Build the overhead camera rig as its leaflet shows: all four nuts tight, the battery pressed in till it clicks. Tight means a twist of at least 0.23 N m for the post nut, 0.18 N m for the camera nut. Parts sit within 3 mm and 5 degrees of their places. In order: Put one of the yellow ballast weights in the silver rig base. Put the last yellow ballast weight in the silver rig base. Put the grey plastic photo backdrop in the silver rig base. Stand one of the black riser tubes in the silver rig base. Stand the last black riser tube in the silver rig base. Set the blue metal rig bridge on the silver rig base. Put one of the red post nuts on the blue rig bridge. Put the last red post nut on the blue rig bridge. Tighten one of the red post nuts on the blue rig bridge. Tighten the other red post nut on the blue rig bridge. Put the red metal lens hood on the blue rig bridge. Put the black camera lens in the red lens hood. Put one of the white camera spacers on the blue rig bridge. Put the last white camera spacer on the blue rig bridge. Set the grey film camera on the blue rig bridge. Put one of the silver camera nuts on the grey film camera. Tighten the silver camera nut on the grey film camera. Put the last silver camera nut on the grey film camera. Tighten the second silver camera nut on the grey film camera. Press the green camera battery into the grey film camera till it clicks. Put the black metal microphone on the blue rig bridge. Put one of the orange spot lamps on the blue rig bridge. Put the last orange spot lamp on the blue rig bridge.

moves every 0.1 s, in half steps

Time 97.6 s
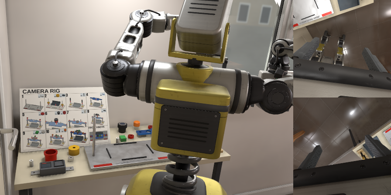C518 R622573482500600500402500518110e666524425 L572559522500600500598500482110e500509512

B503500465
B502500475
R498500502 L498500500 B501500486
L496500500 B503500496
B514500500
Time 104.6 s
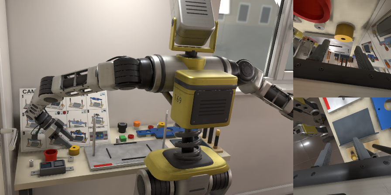C518 R590614560458591493484500599054e660582512 L429652536574567508490500599066e424572486

R498528502500536508496 L520546503
R498528502501534510500 L516536503
R500526502500534508497 L512526499
R500526502500534508500
R500526502502532508500 L502504502
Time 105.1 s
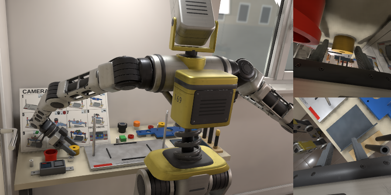C518 R590621560452587507514500599047e655590497 L433661536574566507490500600066e429578490

R500516502502520504500
hold
hold
R500500500 L500500500500500500476
hold
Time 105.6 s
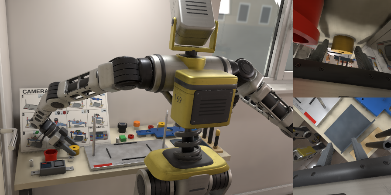C518 R590624561450586513526500597047e654591493 L433661536574567507490500600058e429578490

hold
hold
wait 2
R500512502500516504496 L500472500500500500490
R500524504502530508492 L502442498
R502526502504534508500 L508412496
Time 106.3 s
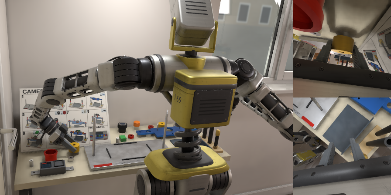C518 R590627561450584519536500593039e651593488 L433655536574567507490500600049e425573486

R502526502504534508496 L514394495
R502528504504534508500 L516386495
R504528504504534508496 L516386493
R504528502504534506500 L516388493
R504528502506534506496 L518388493e490452455
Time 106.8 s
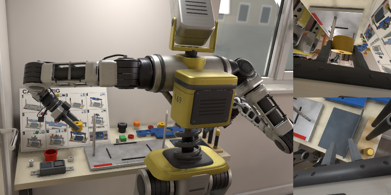C518 R590633562453580537562500579031e640598473 L437629534574567507490500600049e417555470

R504526504506536506500 L520390493e494456458
R504526504506536506496 L524396491
R504526504508534506500 L539420484
R506528502508534504497 L559446477
R506526502506534504500 L580472468
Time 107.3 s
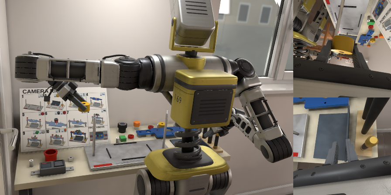C518 R591641563464575556584500554020e622601460 L445603531574567507490500600049e417547457

R506524504506532504500 L592490463
R504520502506526502500 L580496468
R502514500504518502500 L559498477
L531498486
R500502502502502500503 L510498495
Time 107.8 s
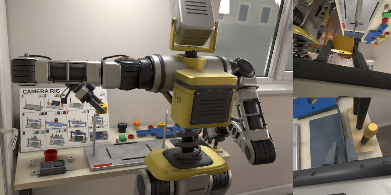C518 R593646563477571567595500533020e608602455 L466601523574567507490500600049e418548449

hold
R500500500500500500495
hold
hold
hold
hold
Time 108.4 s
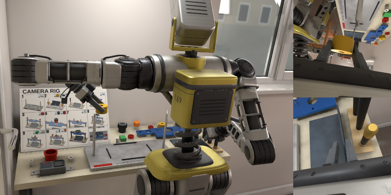C518 R593646563477571567595500532018e607602455 L466601523574567507490500600049e418548450

L480502509
L463506518
L461508518
L471510514
L484514507
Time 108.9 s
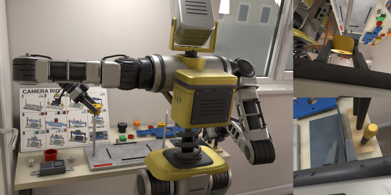C518 R593646563477571567595500532018e607602455 L458603527574566507490500600049e417548453

L496516502500498500500
L500520500
L500522500
L500526500
L500530500
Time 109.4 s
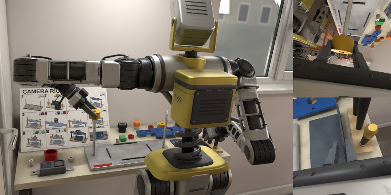C518 R593646563477571567595500532018e607602455 L458610527574567507490500599049e417549455

L500542500
L500558500
L500572500e498510530
L500580500
L498582500
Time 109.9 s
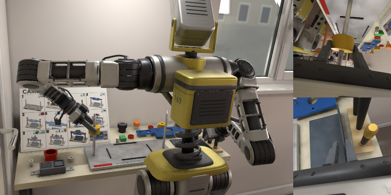C518 R593646563477571567595500532018e607603455 L458629527574566507490500599049e417553462

L500584498
L500582500
L500580500
L498570500
L498556498
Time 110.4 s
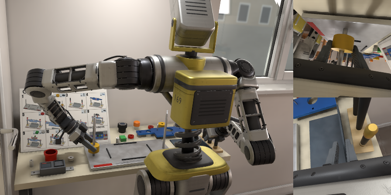C518 R593646563477571567595500532018e607602455 L458651527574566507490500599049e418563471

L500536500
L500520500
L500514500
L500512500
L500508498
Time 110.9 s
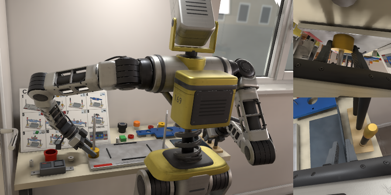C518 R593646563477570567595500532018e607602455 L458656527575566508489500599049e420567474

R500502500
L500510498
hold
L500510498500500500514
L500510498500500502513
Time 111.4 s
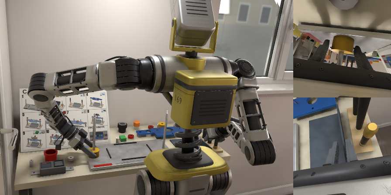C518 R593647563477571567595500532018e607602455 L458657527574566508489500599063e420567474

hold
hold
R500500500498500500504 L496498498
R494502506492500498500e507508516 L484488499
R491502513486498495500 L470472498
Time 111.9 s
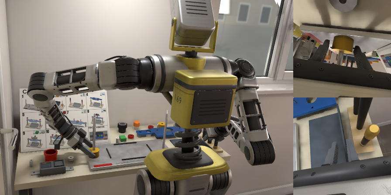C518 R592647564478573564595500533022e608603456 L456655527574567508489500599062e420566474

R485506517475496491500 L456462494498500504500
R479506521471496490500e526544577 L449460491498500508500
R481500521475496491500e599522587 L460466492499500512500
R491502513482498493505e649490594 L472476494499500514500
R494506506484500495500e611484582 L476482493499502514500
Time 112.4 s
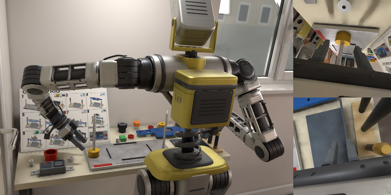C518 R588648569483587546593500536022e626609477 L445646525567574507489500599062e417559467

R492506506484500495500 L474482493499502514500
R487502511480498493500 L466478492499500518500
R483504517473496489500e495522590 L455470486497498524500
R477504525469496488503e496516614 L449462485496500530500
R474504529467494488500e491508625 L445460485496500532500
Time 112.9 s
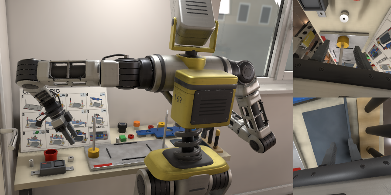C518 R583649573490597524593500538030e629612500 L433638521549587505490500599062e417552460

R468502538465492488506e485498633 L443460485498500532500
R459502550467492488500e476486644 L443460485498500532500
R453500561475492487505e469474636 L443460485496500532500
R451500563484492493500e466470612 L443460485496500532500
R457500556492492496503e470470582 L445460483496500532500
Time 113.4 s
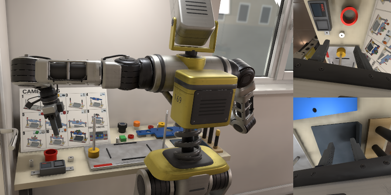C518 R571650588500600500589500545044e622608535 L418627517519598502489500599062e418548450

R464500546498494500500e479474557 L445458485496500532500
R461500550506494506507e485474547 L453464489497500526500
R450502567515492509500e478478545 L465474490497500520500
R444500573523490513504 L478484493499500512500
R448500567529492516500
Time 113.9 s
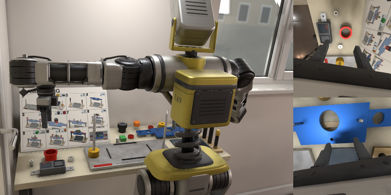C518 R560650603495599509586500551055e615602549 L408620514501600500489500599062e419548445

R455500557531494518503 L498498500500500502500
R463498548531494520500
R468498542533494520500
R472498538533496520500
R472496534531496520505
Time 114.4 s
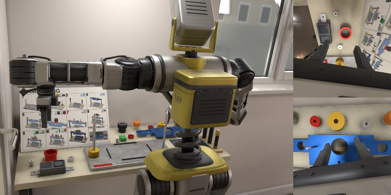C518 R549650617475589538583500555063e615604546 L408619514500600500489500599062e419547445

R474496533531496520500
R474496533531496520500
R474496533529496520500
R478494529525496519503
R483496519519498513500
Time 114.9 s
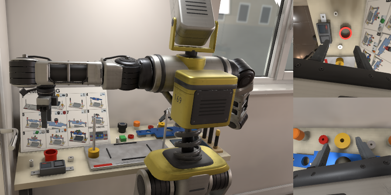C518 R542649625458570558581500558066e615607542 L408619514500600500489500599062e419547445

R491498511512498507500
R496498504
hold
R500500500
hold
R496510502
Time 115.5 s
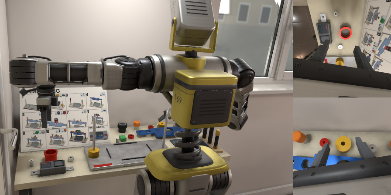C518 R541648626457567560581500559066e615607541 L408619514500600500489500599062e419547445

R490528509
R489542513
R487546515
R491540515
R493528510
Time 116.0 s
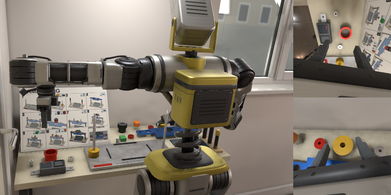C518 R538658629456567560581500559066e609608543 L408619514500600500489500599062e419547445

R496516506
R498506502
R500502500500502500500
hold
hold
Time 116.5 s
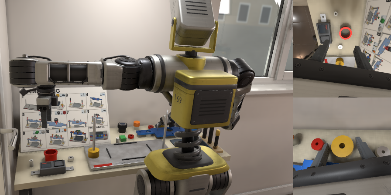C518 R538661630457567560581500558066e607608543 L408619514500600500489500599062e419547445

hold
R500500500500500500476
hold
hold
hold
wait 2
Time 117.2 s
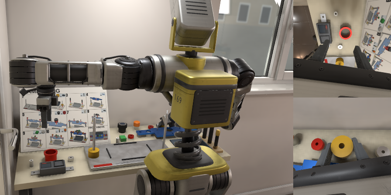C518 R538661630457567560581500558049e607608543 L408619514500600500489500599062e419547445

R500476498500498500490
R498446494500494500500
R495414484502482502500
R492398470502470502500
R490392462500466502500
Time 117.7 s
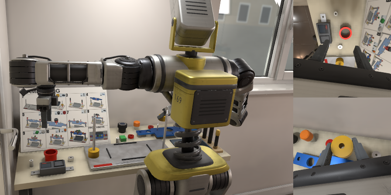C518 R537642625448567553571500570049e616604545 L408619514500600500489500599062e419548445

R490392460500464500500
R490394460500462500500
R492396460500462502500
R492398458500464502500
R492402454502464502500
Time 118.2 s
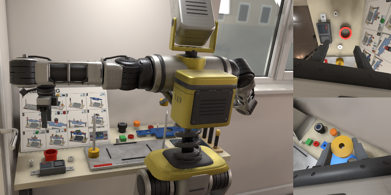C518 R535615613433567532543500590049e627592552 L408619514500600500489500599062e419548445

R491414444502464502500
R490430434500464502500
R490448420500464500500
R489464408500464500500
R486480399500464502500
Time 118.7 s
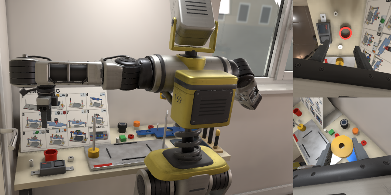C518 R532601592426567508511500599049e632586554 L408619514500600500489500599062e419547445

R488490390500464502500
R490496386500464500500
R490496386500464500500
R490498386498464500500
R490498392498464502500
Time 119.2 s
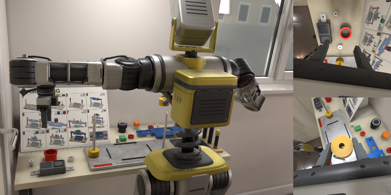C518 R530601561428567483477500597049e635587551 L408619514500600500489500599062e419547445

R491496412500470502500
R495496436500480500500
R498498466500490500500
hold
R500498500
hold
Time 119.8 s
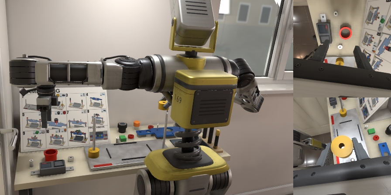C518 R529601550431567474465500594049e634588551 L408619514500600500489500599062e419547445

R502498502
R513500517
R526502533
R528508533
R521512525
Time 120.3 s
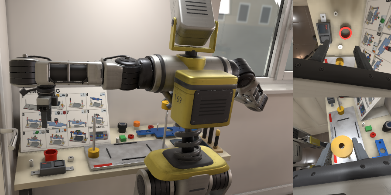C518 R534602556431567474465500594049e638586549 L408619514500600500489500599062e419547445

R513514513
R504514504
R500518500
R500524500
R500526500
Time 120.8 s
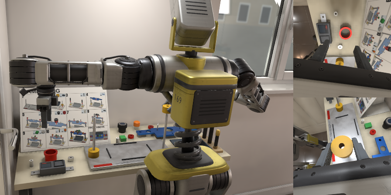C518 R535608557431567474465500594049e639587547 L408619514500600500489500599062e419548445

R500528500
R502542500
R500562500
R500572500
R500578500
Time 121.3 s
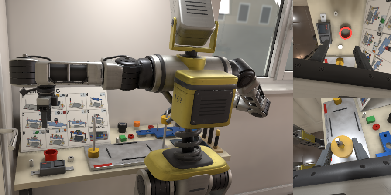C518 R535624557431567474465500594049e639591543 L408619514500600500489500599062e419548445

R500584500
R500584500
R502582500
R502580500
R502570500
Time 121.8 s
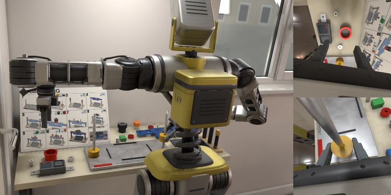C518 R535647557431567474465500594049e636598538 L408619514500600500489500599062e419548445

R500556498
R500536500
R502522500
R502516500
R500514500
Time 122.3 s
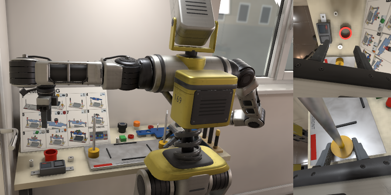C518 R535656557431567474465500594049e634601536 L408619514500600500489500599062e419547445

hold
R502502500
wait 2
R502504500500500500514
R502504500500500500513
R500504500
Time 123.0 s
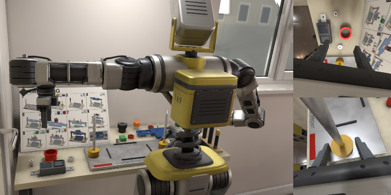C518 R535657557430567474465500594062e634601535 L408619514500600500489500599062e419548445

hold
R508490504
R523476509
R537468512500504500500
R547468513500514500503
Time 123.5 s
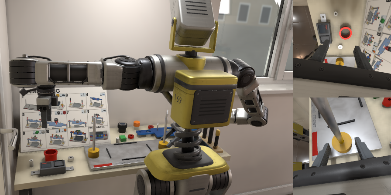C518 R539653558430567475466499594062e638598536 L408619514500600500489500599062e419547445

R549474511498522502494
R540486508498530502500
R534494504500534502496e542474464
R532496504500534504500
R534498504500534504497
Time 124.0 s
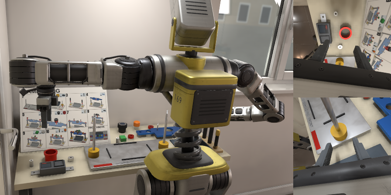C518 R551649561424565495493500600052e651589528 L408619514500600500489500599062e419547445

R534498506500534502500
R534498506500534502496
R534498504500534502500
R534498504502534504496
R534496504502534504500
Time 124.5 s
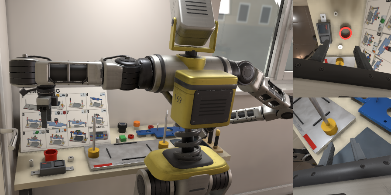C518 R560648562425563521526499597041e658582520 L408619514500600500489500599062e419547445

R534498502500534504497
R536498504500536502500
R536498504500536502496
R538500504502534502500
R538500506502534502496
